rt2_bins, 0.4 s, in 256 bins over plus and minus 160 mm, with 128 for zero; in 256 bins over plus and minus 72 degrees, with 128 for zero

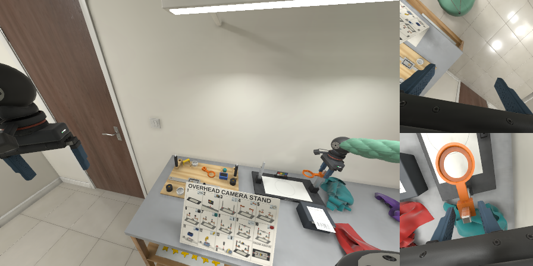R 476 -909 184, 0 1 -100, 86 -51 0, 42. L 499 252 538, 0 0 -100, 0 100 0, 110. Base. Camera 146 -31 796, 83 -25 -50, -29 -96 0

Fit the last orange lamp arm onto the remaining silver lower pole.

0 146 147 157 128 128 133 134 128 128 128 128 128 128 0 128 128 128
